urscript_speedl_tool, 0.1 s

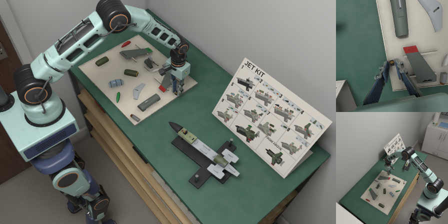R 47 1167 1010, 0 100 0, -73 0 68, 22. Base. Camera 1203, 0 80 60, 100 0 0

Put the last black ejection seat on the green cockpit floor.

speedl(in_tool([0.001, 0.001, 0.013, 0.00, 0.00, 0.00]), a=5)
rq_move(214)
set_base([0.000, 0.000, 0.00])
